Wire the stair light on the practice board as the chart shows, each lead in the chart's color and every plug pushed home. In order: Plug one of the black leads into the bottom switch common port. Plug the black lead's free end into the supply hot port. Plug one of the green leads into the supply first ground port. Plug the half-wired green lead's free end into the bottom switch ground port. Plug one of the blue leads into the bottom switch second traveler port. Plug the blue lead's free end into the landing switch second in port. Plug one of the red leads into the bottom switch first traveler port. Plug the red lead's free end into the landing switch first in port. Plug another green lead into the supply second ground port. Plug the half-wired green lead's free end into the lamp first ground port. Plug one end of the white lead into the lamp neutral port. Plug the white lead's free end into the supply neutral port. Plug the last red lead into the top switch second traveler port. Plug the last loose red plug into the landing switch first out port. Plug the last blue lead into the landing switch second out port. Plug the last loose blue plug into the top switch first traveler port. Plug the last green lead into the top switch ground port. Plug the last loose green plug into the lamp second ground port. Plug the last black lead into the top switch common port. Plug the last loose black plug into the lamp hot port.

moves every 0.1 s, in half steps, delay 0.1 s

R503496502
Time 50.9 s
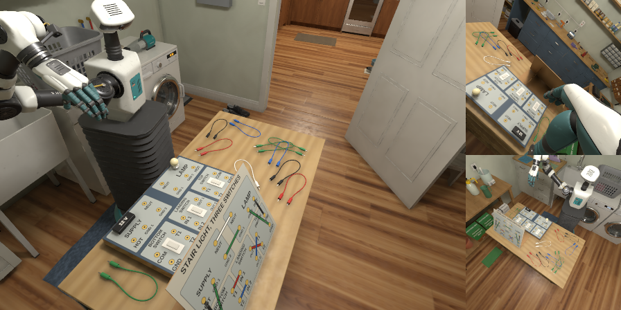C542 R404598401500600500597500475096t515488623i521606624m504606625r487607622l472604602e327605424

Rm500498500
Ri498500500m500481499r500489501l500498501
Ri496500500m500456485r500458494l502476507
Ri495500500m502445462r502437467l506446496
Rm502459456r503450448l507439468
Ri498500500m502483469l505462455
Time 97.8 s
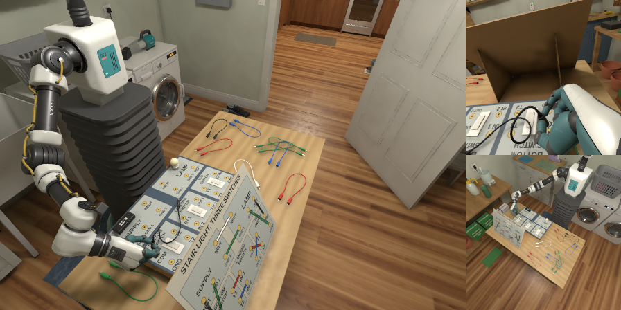C542 R448684349546568557577500437002t518534607i519557608m507545562r489543555l478542550e356645400

hold
R504516505501500503500
R507534505
R505534506502500501500
R502522504
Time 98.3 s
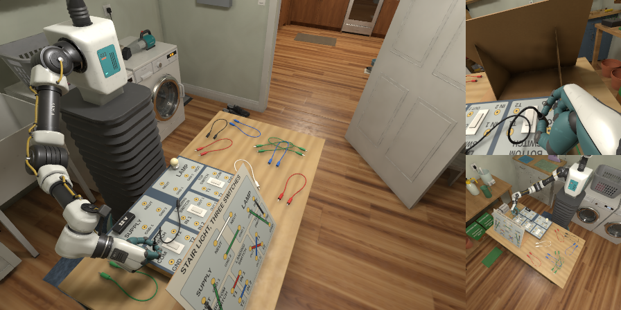C542 R448688349546568557577501437002t518534607i520557608m507545562r489543555l478542550e359646401

R501510503
R499500504
hold
hold
hold
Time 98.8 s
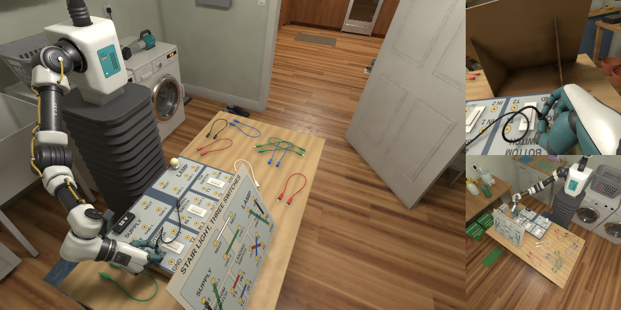C542 R449692349545568557577502437002t518534607i520557608m507545562r489543555l478542550e361646401

hold
hold
Rt501508495i500492495m500500501
R501498503t501508496
R501502503i501493496
R498502503t501508496
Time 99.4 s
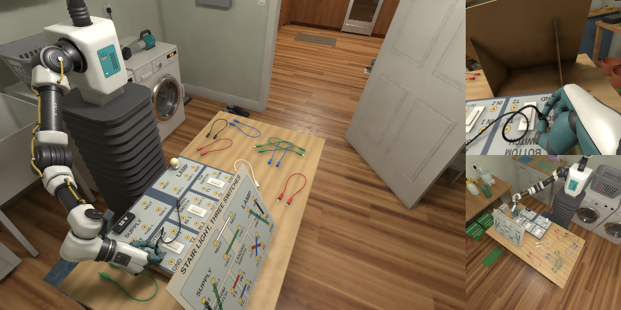C542 R449692349546568557577502437002t518534607i518557608m507545563r489543555l478542550e361646401

R498500503
R498500503
Rt501509495i501492495
Rt501508496i501493496
Rt501509496
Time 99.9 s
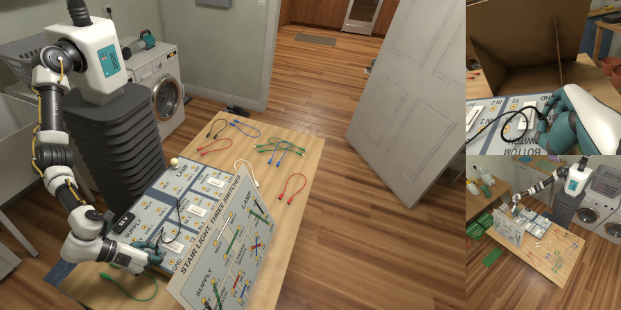C542 R449693349546568557577502437002t518534607i518557608m507545563r489543555l478542550e362646401

Rt501511494i502490494
R496496502498500503500t501512494i502489494
R493496500495500504500t501514493i502488493
R494498498495500504500t502515492i503487492
R494500498495500504500
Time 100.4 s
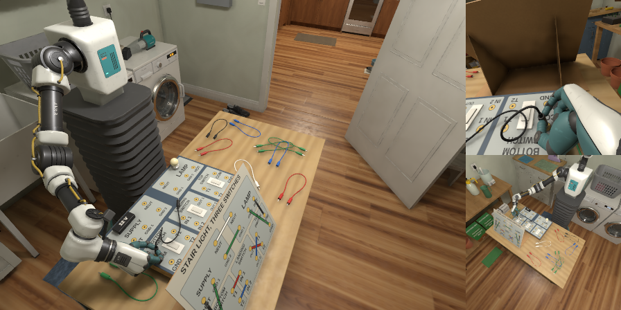C542 R448693349544570556577502437002t518534607i518558608m507545563r489543555l478542550e361646401

hold
R496498502t500515491
R496498502499502502500
hold
hold
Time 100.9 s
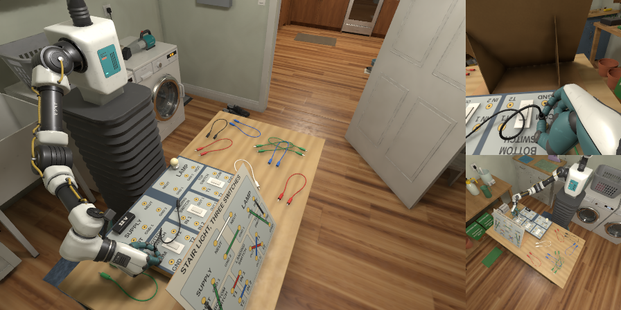C542 R448693348543572554577502436002t519534607i518558608m507545563r489543555l478542550e361646401

hold
R498502506t502519488i504482488
R495508507t502520487i504481487
R495512507t502521487
R497514505
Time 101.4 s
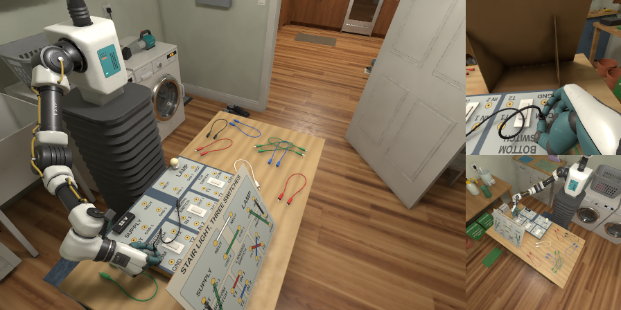C542 R447694348544572554577501436002t518535607i519558608m507545563r489543555l478542550e360647402

R498514506
R498516506
R498520506
R498520506
R499518509
